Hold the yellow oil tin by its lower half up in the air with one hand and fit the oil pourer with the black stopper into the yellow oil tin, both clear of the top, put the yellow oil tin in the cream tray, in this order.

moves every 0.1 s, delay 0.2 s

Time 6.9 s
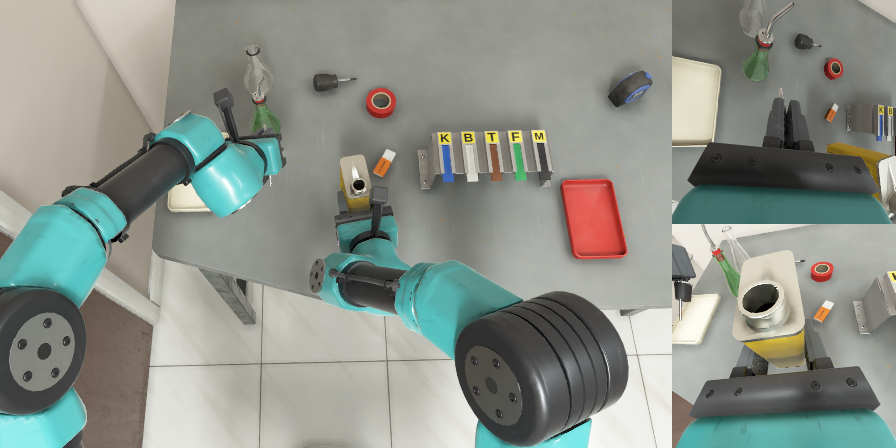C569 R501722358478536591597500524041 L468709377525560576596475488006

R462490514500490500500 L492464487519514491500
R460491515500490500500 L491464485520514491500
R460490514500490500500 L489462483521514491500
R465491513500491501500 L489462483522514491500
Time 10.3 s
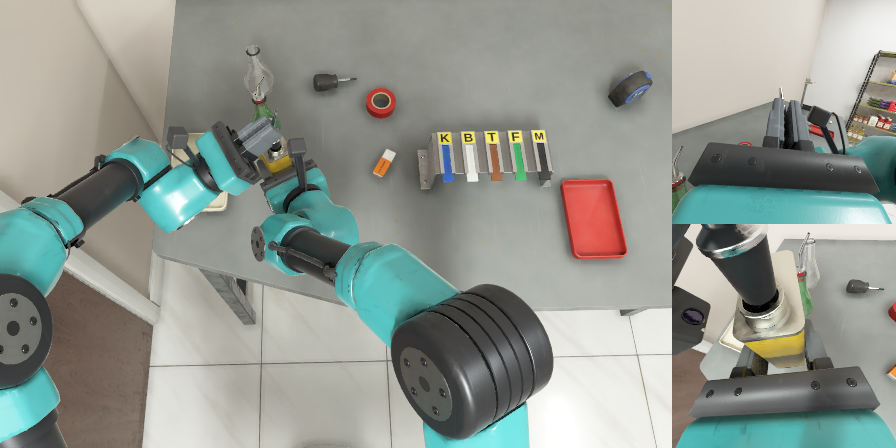C569 R471715368455537581588500548041 L475682365581463546549501413006

L500510500
L500506500
hold
L500502500
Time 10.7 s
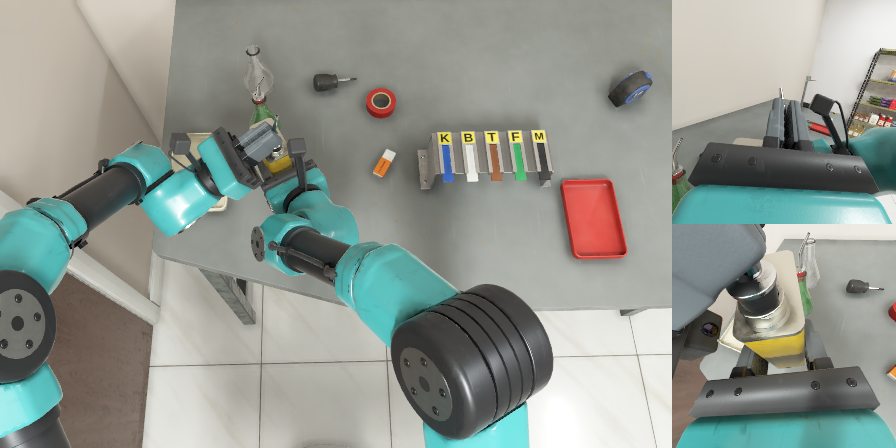C569 R471715368455537581588501548041 L474686365581463545549501413006

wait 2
L500505500
L500507500
L500509500
L500510500
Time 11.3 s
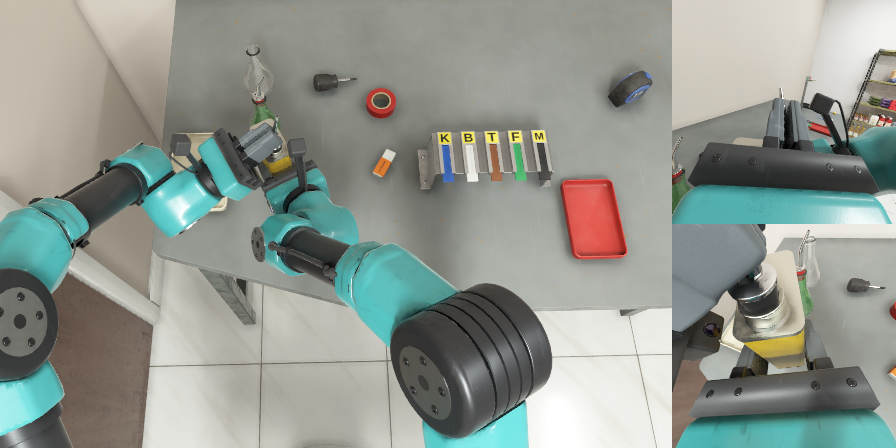C569 R471716368455537581588501548041 L474687365581463545549501413006

L500510500
hold
L500508499
hold
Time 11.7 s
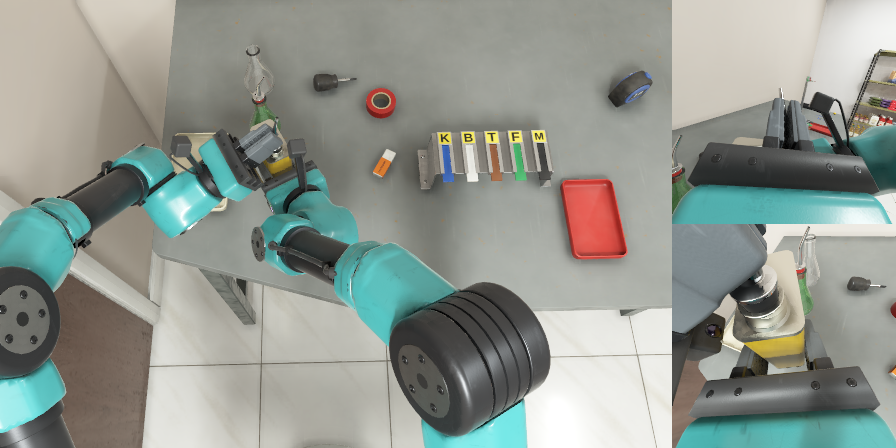C569 R471716368455537581588501548041 L474687365581462545549501413006

L500507499
L500504499
L500501499
L500498499
L500496500
L500497500
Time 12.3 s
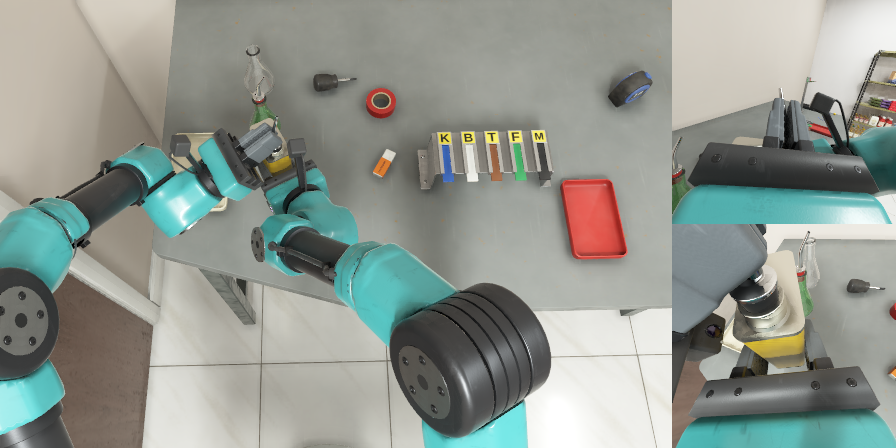C569 R471715368455536581588501548041 L474686365581462545549501413006

hold
hold
L500500500500500501511
hold
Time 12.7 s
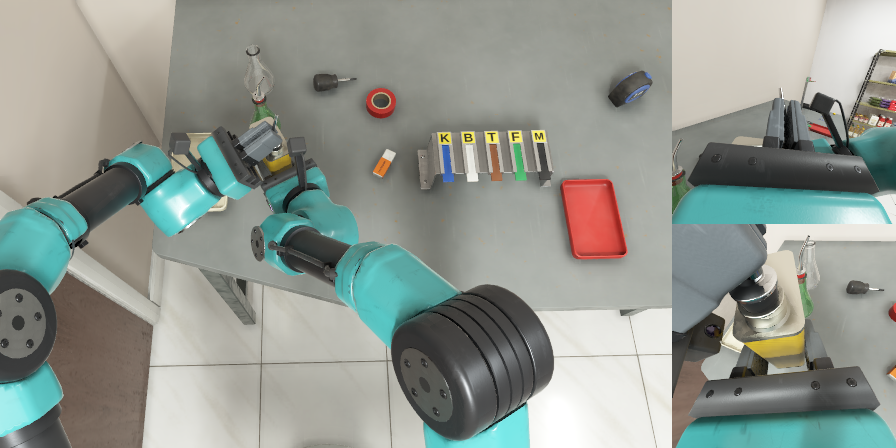C569 R471714368455536581588501548041 L474685365581463546549501413006

L500500500
hold
hold
hold
L496500498
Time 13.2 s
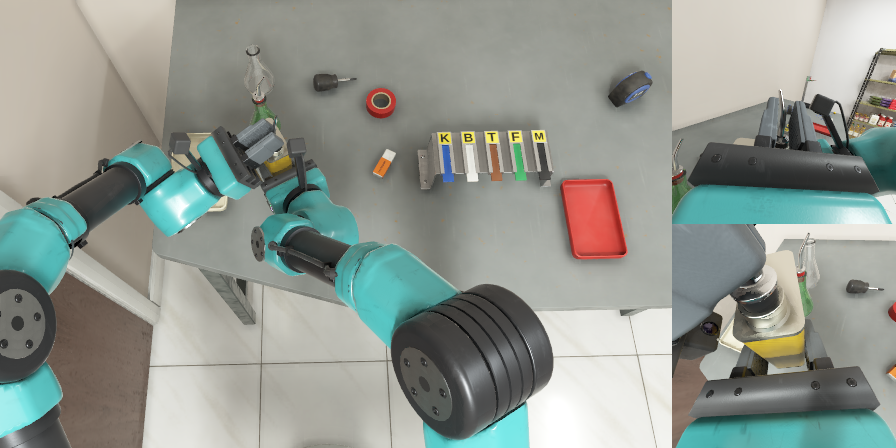C569 R471715368455537581588500548041 L474685365581463546549501413017

L489498494
L481494489499500500505
L474489482499499501500
R495500501 L473481477498497504521
R487501502 L478472474495494506500
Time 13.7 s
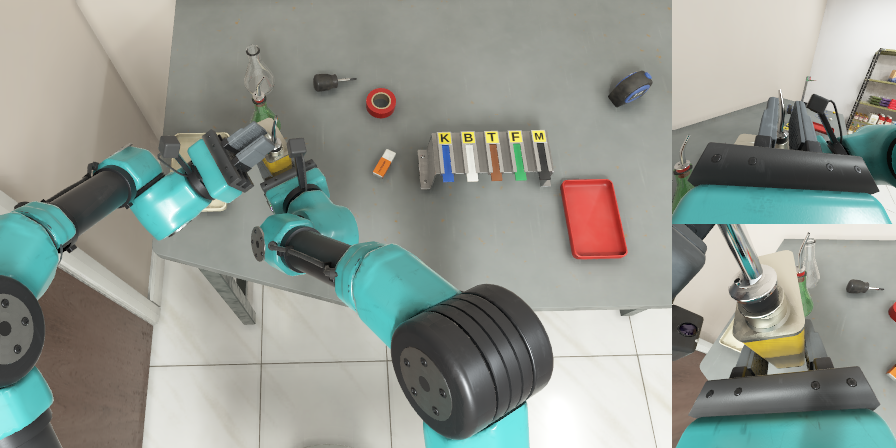C569 R471715368455537581587500548041 L468684362581464546550500413022

R476504503500499499500 L483466473494493508526
R465506505 L484465473494493509500
R457509506500500499500 L484466473494492509526
R453513507 L484465473494492508500
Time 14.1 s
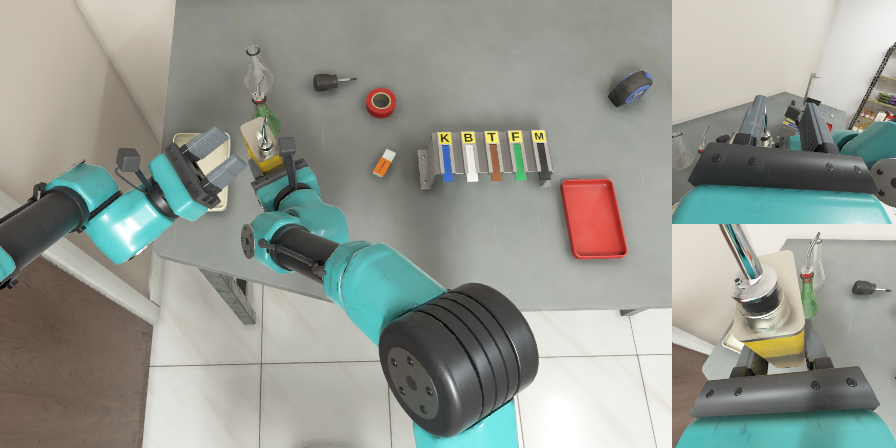C569 R464716369454537581587500549041 L459671350579475555557500418053

R455519507 L485466474494493508523
R458525506500500499500 L486469475494493508500
R463529505 L489474480495494506511
R469533504 L492482486497496504500
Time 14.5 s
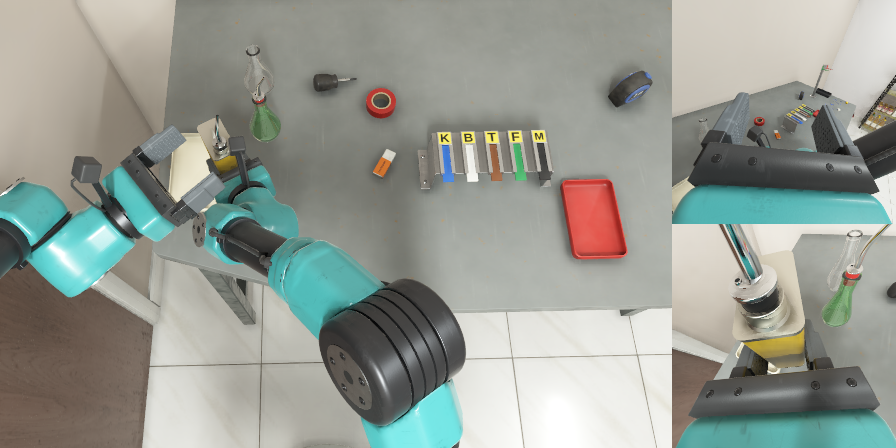C569 R444723372455538581587499549041 L452656338574490566567500425087

R479530503 L495490493498498503500
R486522501 L498495497
R493512501
L500500500
